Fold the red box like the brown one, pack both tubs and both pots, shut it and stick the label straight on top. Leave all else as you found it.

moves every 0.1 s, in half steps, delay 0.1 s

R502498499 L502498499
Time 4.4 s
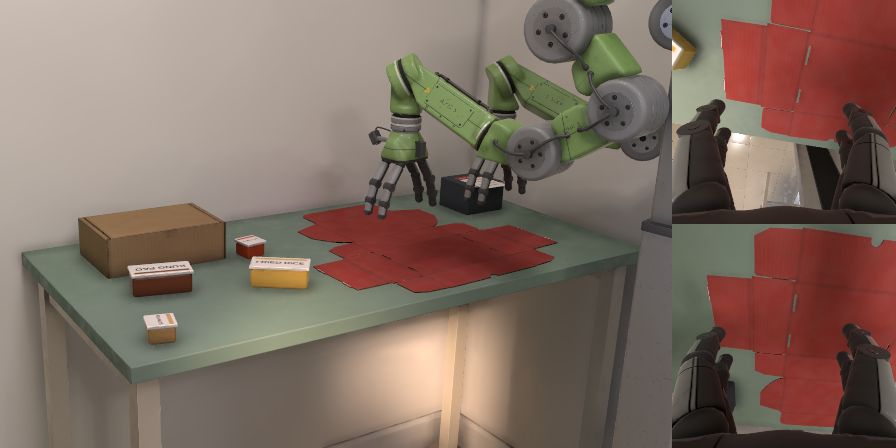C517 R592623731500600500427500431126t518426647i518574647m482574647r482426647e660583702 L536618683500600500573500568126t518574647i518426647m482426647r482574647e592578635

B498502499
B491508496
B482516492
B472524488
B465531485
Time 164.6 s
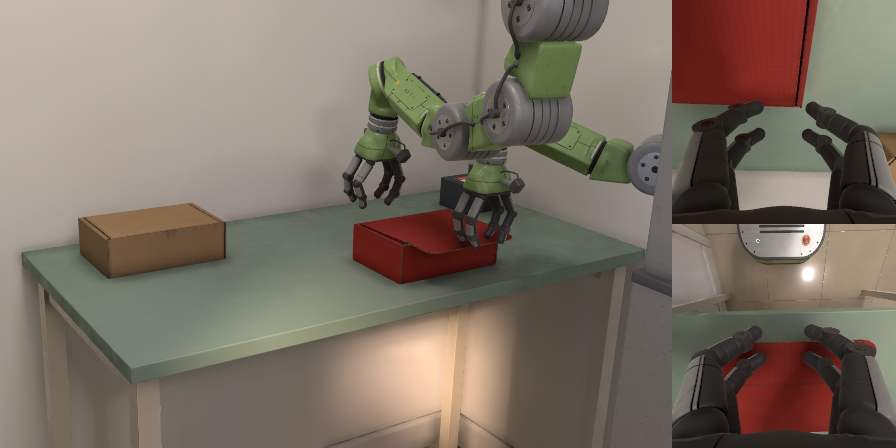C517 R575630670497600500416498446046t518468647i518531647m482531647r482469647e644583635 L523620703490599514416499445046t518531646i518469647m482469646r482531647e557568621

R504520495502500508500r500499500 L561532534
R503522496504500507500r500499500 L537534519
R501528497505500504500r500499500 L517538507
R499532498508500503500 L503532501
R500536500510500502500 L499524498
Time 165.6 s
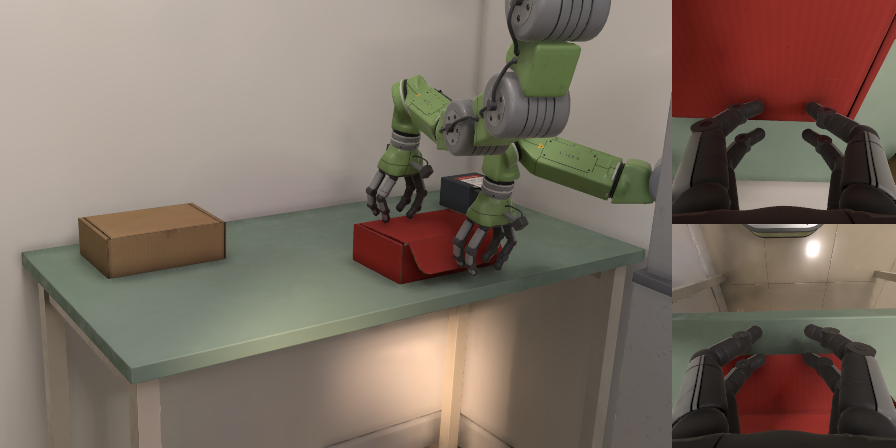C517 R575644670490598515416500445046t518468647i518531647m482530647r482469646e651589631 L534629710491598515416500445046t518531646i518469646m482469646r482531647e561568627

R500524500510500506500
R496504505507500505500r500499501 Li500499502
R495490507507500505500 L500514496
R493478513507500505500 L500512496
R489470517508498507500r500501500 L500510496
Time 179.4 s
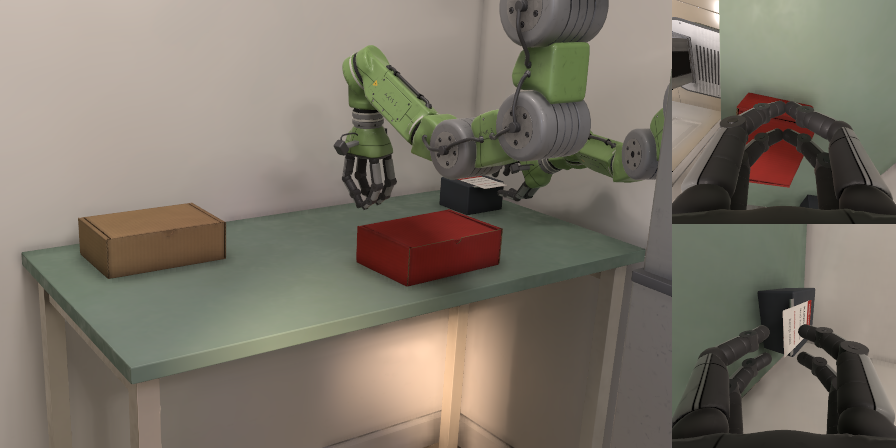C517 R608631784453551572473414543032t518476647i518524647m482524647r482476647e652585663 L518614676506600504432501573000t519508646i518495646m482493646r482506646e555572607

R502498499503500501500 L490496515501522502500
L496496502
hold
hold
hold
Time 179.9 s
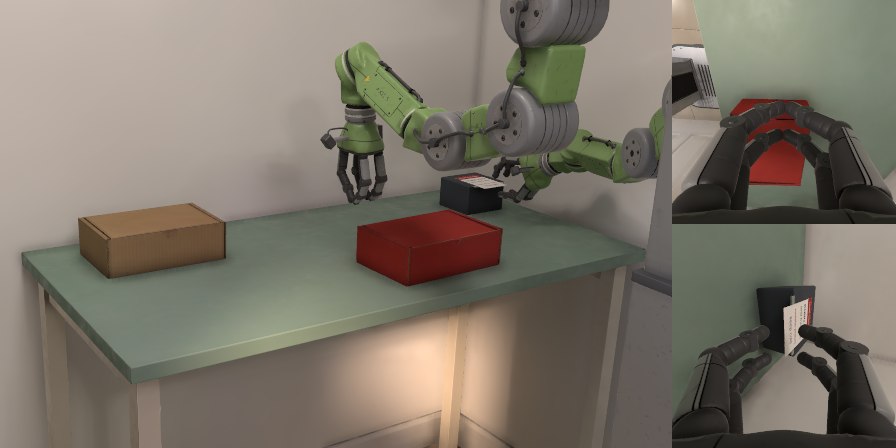C517 R608632785452550572473413542032t518476647i518524647m482524647r482476647e652585665 L516613679506600504442500582000t519508646i518495646m482493646r482506646e552571613

hold
L499500498
R501498497 L499500498
hold
hold
hold
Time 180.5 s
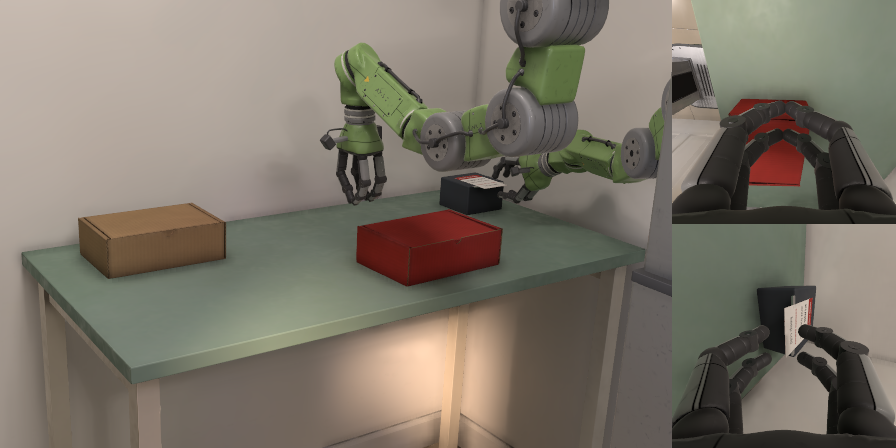C517 R608632785452550572473413542032t518476647i518524647m482524647r482476647e652585665 L515613679506600504442500582000t519508646i518495646m482493646r482506646e552571613

R496500505t500505500i500495500m500495500r500506500
R492502511
R487504518t500505500i500495500m500495500r500506500
R484508522t500505500i500495500m500494500r500506500
R482508525t500505500i500495500m500495500r500506500
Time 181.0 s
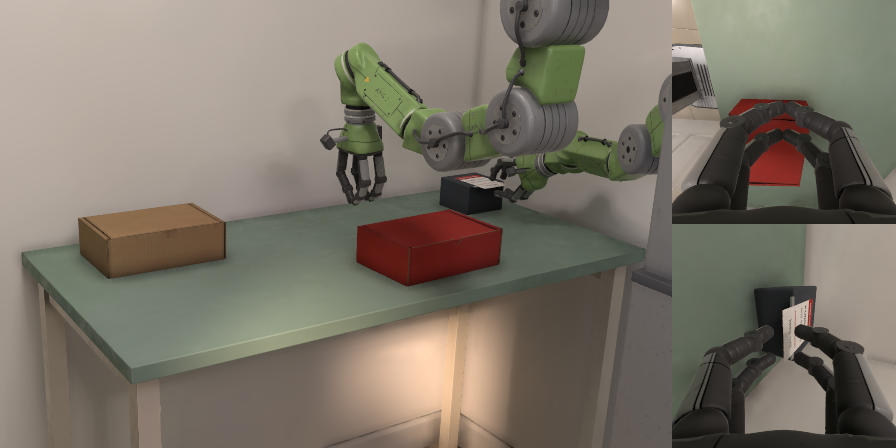C517 R606633788452550572473413542022t518482647i518519647m482519647r482482647e651583668 L515613679506600504442500582000t519508646i518495646m482493646r482506646e552571613

R485508524t500505500i500495500m500494500r500506500
R490504515t500505500i500495500m500494500r500506500
R495500507t500505500i500495500m500494500r500506500
Rt500505500i500494500m500494500r500506500
Rt500505500i500494500m500494500r500506500
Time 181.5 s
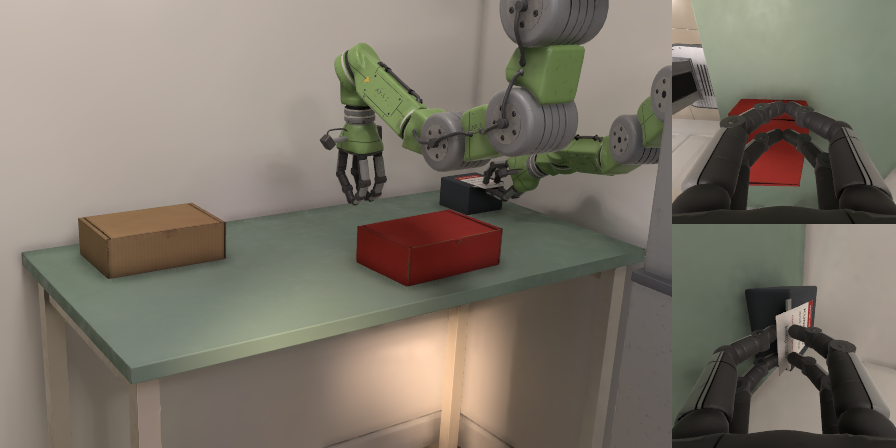C517 R603635793452550572473413542007t518490647i518512647m482510647r482491647e649580675 L515613679505600504442500582000t519508646i518495646m482493646r482506646e552571613

R500498496t500505500i500494500m500494500
Rt500502500i500496500m500497499r500503499
Rt500506497i500490495m500488494r500511494
Rt500512493i500481490m500479489r500520489
Rt500517490i500475485m500474484r500526484
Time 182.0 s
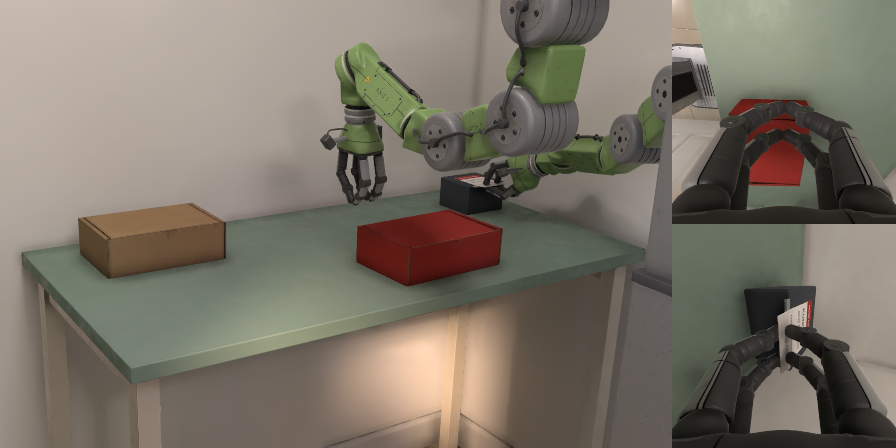C517 R603635793452550573473413542000t518493647i518508647m482508647r482494647e649580675 L515613679506600504442500582000t519508646i518495646m482493646r482506646e552571613

Rt500515491i500476486m500474485r500525485
R500502496r500524486
R500500496t500514493r500523487
R500492496
R499480498
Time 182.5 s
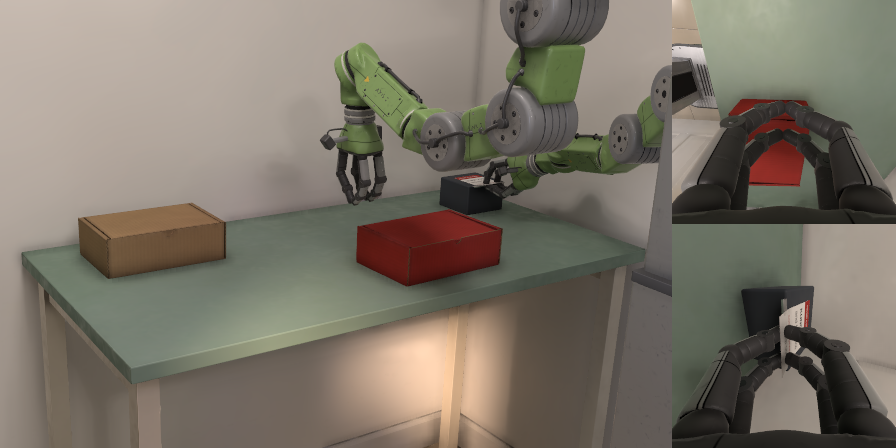C517 R603634793452549573473413542000t518495645i518507646m482507646r482496646e649580675 L515613679506600504442500582000t519508646i518495646m482493646r482506646e552571613

R496470502
R496460505
R493454508
R491450509
R490442515
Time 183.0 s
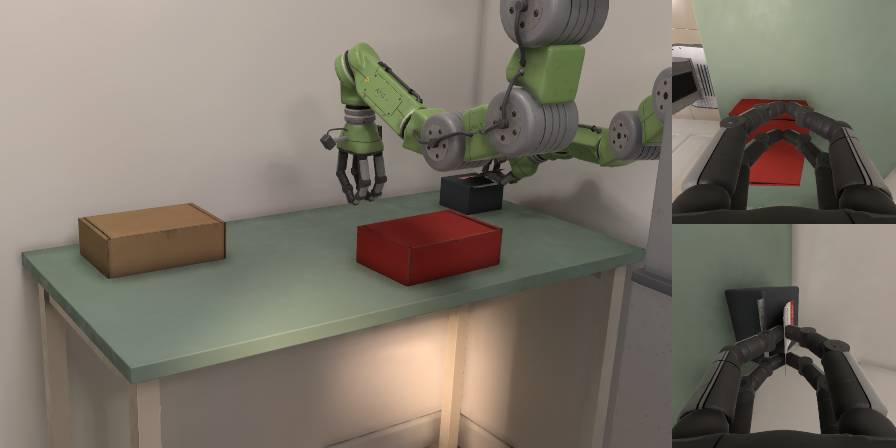C517 R601626795452550572473413542000t518496645i518507646m482507646r482496646e648578675 L515613679505600504442500582000t519508646i518495646m482493646r482506646e552571613

R490436515
R490422507 Lm500504499
R488416490
R479432459
R465460426499498498500
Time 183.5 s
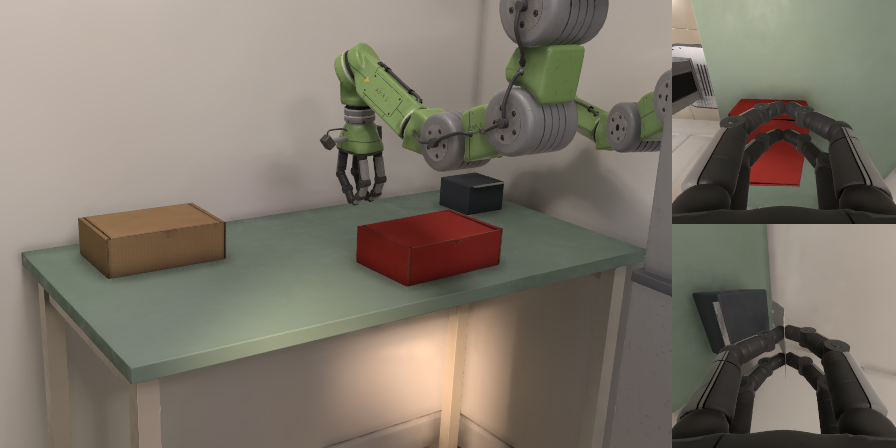C517 R598608796453550573473413542000t518496645i518507646m482507646r482496646e647574676 L515614679506600504442500582000t519508646i518495646m482493646r482506646e552571613

R454482404
R448488396
R446496393
R446498393
R449498394498498501500
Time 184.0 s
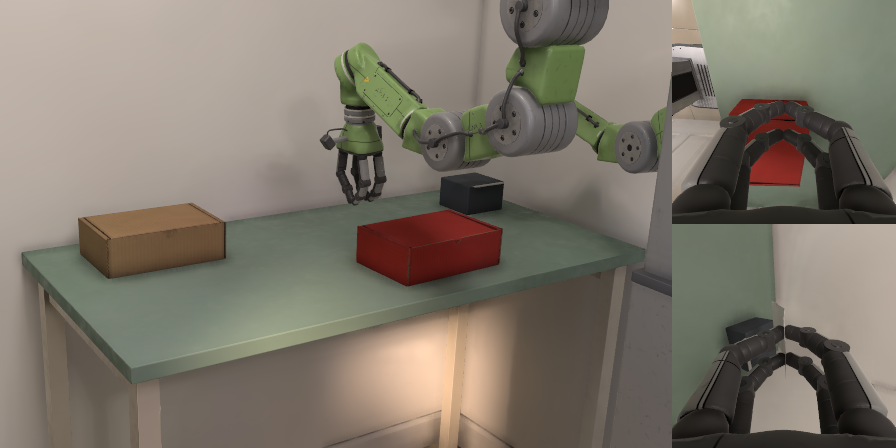C517 R587604771453551572472414542000t518496645i518507646m482507646r482496646e647580658 L515613679506600504442500582000t519508646i518495646m482493646r482506646e552571613

R449496394
R449498391
R451500390499498498500r500521488
R456502390
R458502391
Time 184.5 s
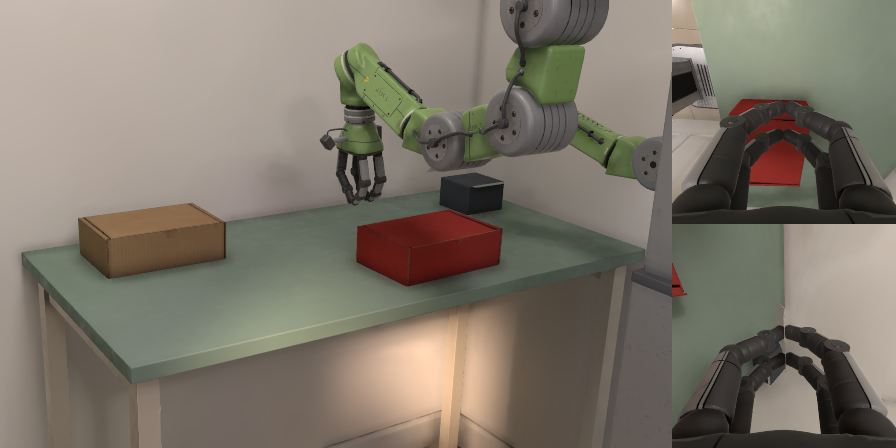C517 R574603744452552571471414543000t518496645i518507646m482507646r482496646e650583640 L515613679506600504442500582000t519508646i518495646m482493646r482506646e551571613

R460506390498498501500
R460504390
R460504390
R460502390500498500500
R460504390
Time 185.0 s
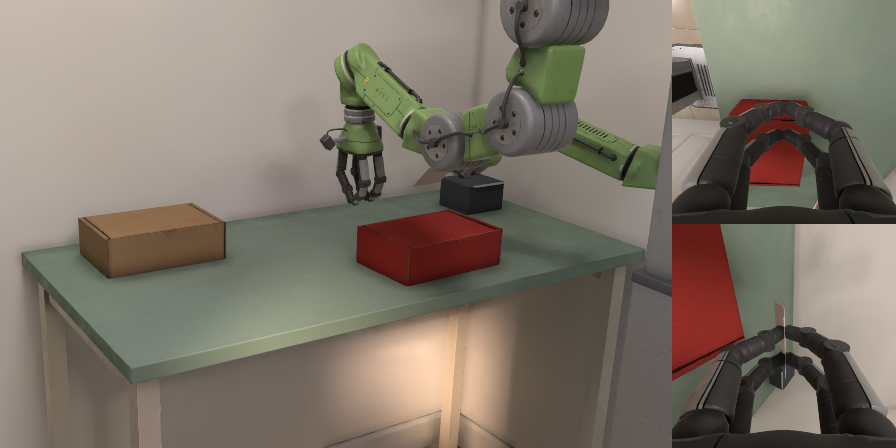C517 R564604716452552571471415543000t518496645i518507646m482507646r482496646e656584629 L515613679506600504442500582000t519508646i518495646m482493646r482506646e551571613

R462504393497498499500
R469504410
R479502434
R489502465
R495500487500498500500
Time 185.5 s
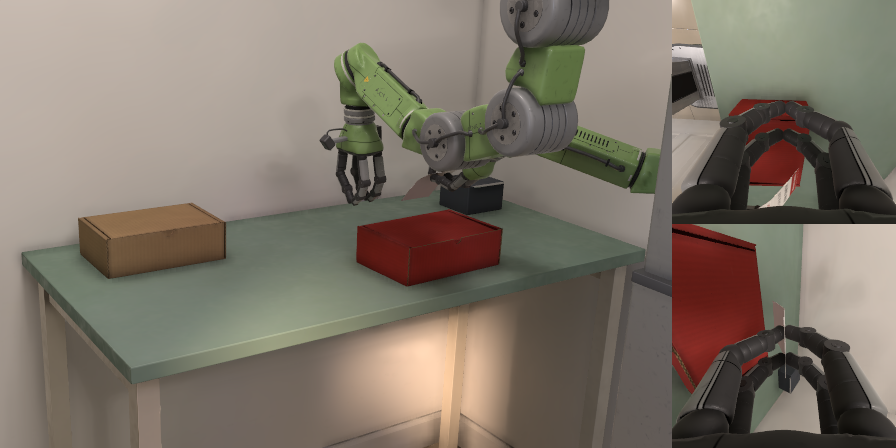C517 R556605694452553570470415544000t518496645i518507646m482507646r482496646e659584627 L515613679506600504442500582000t519508646i518495646m482493646r482506646e551571613

R501500497
hold
R502500499
R501508502 L503498501
R501522502 L507498505
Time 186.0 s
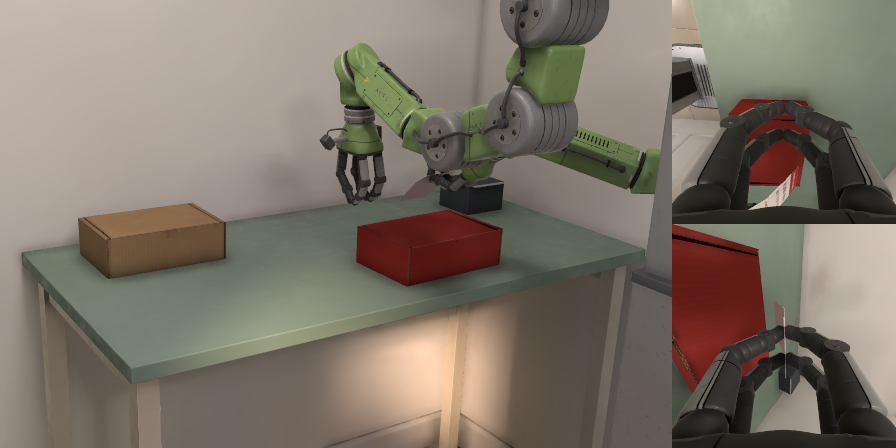C517 R556606693451553569470415543000t518496645i518507646m482507646r482496646e659584627 L515613679506600504442500582000t519508646i518495646m482493646r482506646e551571613

R502536504 L523500522499500503500
R502546504 L541504544497500504500
R502546504 L560506563497502504500
R503542501 L570506574496502505500
R506534495t500512493i500476486r500521489 L574508576497500506500
